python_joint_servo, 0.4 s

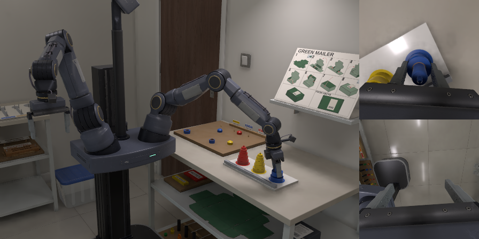R joints 33 -10 3 102 -17 78 -28, 282 -429 326, 0 0 -100, 0 -100 0, 110. L joints 11 56 -25 63 -6 45 36, 593 467 51, 11 17 -98, 83 -56 -1, 47. Torso joints 539. Base. Camera 1526 -768 754, -77 56 -30, 59 81 1
right.servo_j([0.571, -0.175, 0.044, 1.781, -0.299, 1.365, -0.490])
right.gripper.move(0.110)
left.servo_j([0.197, 0.980, -0.434, 1.095, -0.106, 0.791, 0.631])
left.gripper.move(0.047)
torso.move(0.539)
base.move(0.000, 0.000, 0.000)

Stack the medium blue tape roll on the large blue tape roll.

left.servo_j([0.200, 0.988, -0.433, 1.094, -0.105, 0.781, 0.631])
left.gripper.move(0.059)
